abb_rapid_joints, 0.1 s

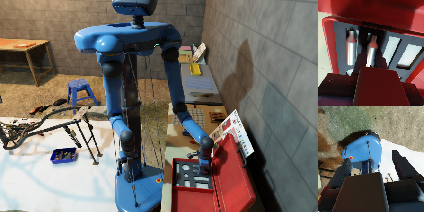R joints 18 -20 127 0 -107 2, 298 -285 94, 0 0 -100, -34 -94 0, 94. L joints -18 24 65 1 -90 61, 549 60 31, -2 -2 -100, 69 -72 0, 21. Torso joints 801. Base. Camera 982 -692 980, -64 58 -51, 66 75 2
T_ROB_R: MoveAbsJ [17.6,-19.7,126.6,0.0,-106.6,2.3], vmax, fine, tool0;
T_ROB_R: g_MoveTo 94.0;
T_ROB_L: MoveAbsJ [-17.7,23.9,64.9,1.4,-89.7,61.3], vmax, fine, tool0;
T_ROB_L: g_MoveTo 20.7;
Set_torso [801.0];
Set_base [0.0,0.0,0.0];

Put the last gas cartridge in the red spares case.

T_ROB_L: g_MoveTo 35.7;
Set_base [0.0,0.1,0.0];
